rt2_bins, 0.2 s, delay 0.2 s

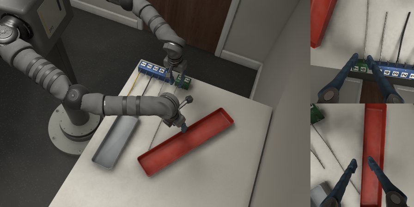R 773 -250 920, 26 23 -94, 87 -48 12, 36. L 702 -26 923, 14 -2 -99, -96 25 -14, 28. Camera 783 -810 1998, -12 51 -85, 96 27 3

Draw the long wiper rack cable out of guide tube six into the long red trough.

0 128 128 122 129 128 121 187 128 128 123 128 127 134 197
